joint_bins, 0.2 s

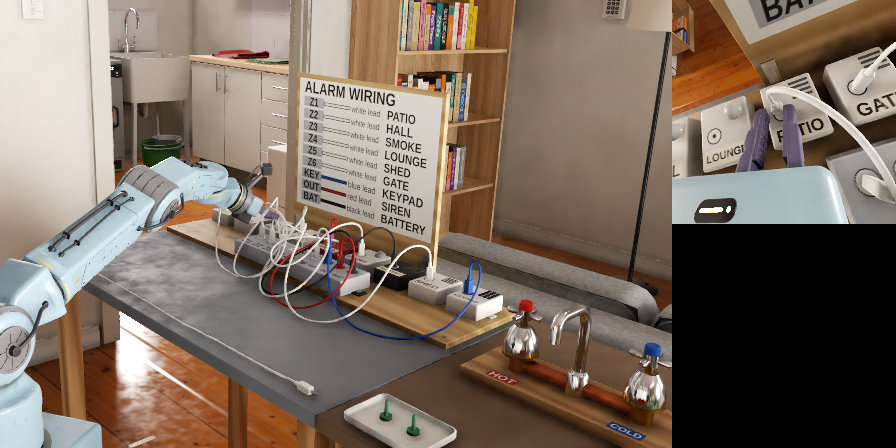R joints 9 68 28 39 -103 56 -114, 897 -123 850, 66 -56 -50, -65 -76 0, 17. Torso joints 357. Base. Camera -759 -726 1344, 93 25 -28, 27 -96 4

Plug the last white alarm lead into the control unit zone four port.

129 115 127 149 124 131 140 60 127 128 128 128
